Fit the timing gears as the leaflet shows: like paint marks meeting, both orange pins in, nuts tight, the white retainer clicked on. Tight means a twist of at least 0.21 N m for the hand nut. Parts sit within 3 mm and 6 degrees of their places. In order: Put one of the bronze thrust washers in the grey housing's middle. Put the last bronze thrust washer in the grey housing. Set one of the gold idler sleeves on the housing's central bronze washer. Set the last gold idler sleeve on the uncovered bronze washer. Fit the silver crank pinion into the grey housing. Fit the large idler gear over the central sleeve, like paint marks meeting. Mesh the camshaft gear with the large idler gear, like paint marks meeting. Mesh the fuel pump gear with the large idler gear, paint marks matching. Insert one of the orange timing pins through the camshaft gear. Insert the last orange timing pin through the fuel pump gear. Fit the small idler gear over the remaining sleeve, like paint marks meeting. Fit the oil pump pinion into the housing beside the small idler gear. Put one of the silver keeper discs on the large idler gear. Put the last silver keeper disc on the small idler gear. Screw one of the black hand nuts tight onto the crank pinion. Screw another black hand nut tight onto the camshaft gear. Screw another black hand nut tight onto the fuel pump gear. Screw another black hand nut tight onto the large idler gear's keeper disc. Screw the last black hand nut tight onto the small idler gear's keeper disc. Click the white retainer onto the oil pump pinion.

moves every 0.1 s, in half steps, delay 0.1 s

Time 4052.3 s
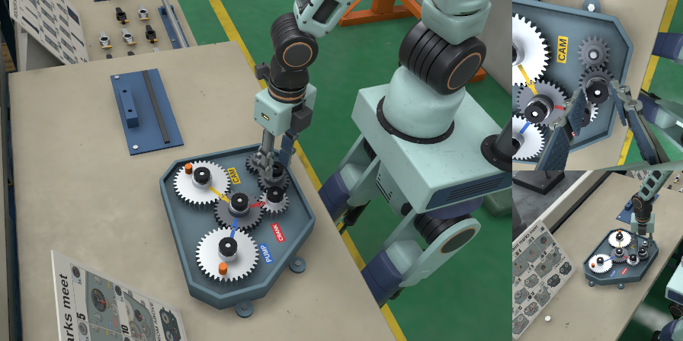C549 R524679410500600500572500570040e570535416

hold
hold
hold
hold
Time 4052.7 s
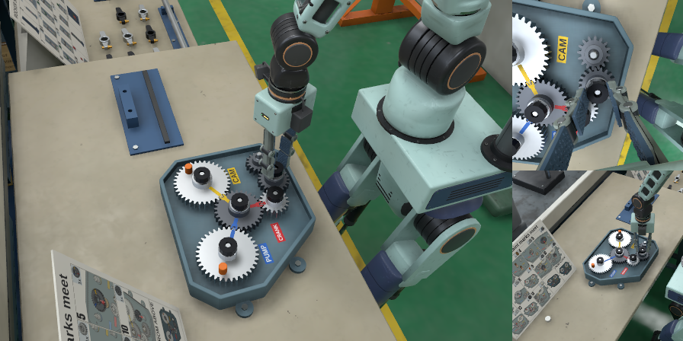C549 R524679410500600500572500570032e570535416

hold
hold
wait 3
R500500500500500500514
R500500500500500500509
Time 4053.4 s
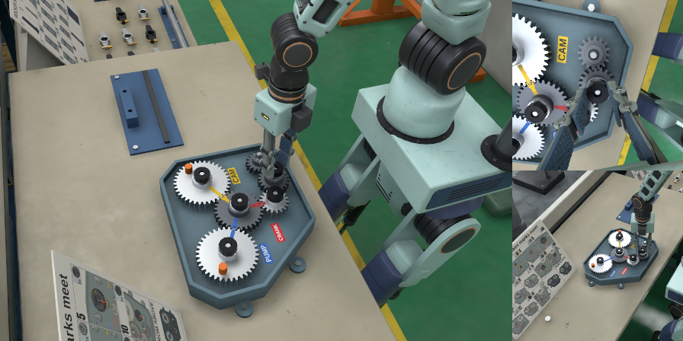C549 R524679410500600500572500570032e570535416

hold
hold
hold
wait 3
R500500500500500500478
